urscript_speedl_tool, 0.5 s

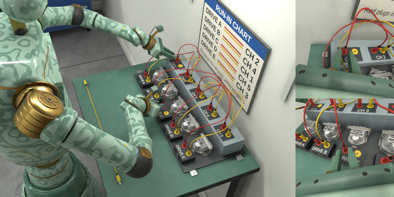R 53 983 934, 53 59 61, 76 0 -65, 18. L 120 939 1219, 81 58 8, 10 1 -100, 18. Base. Camera 1052, 0 71 70, 100 0 0

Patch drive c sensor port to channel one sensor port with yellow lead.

speedl(in_tool([0.005, 0.004, -0.134, 0.05, -0.45, -0.35]), a=5) # right
rq_move(213) # right
speedl(in_tool([0.079, 0.000, -0.193, -0.06, -0.40, 0.44]), a=5) # left
rq_move(213) # left
set_base([0.000, 0.000, 0.000])
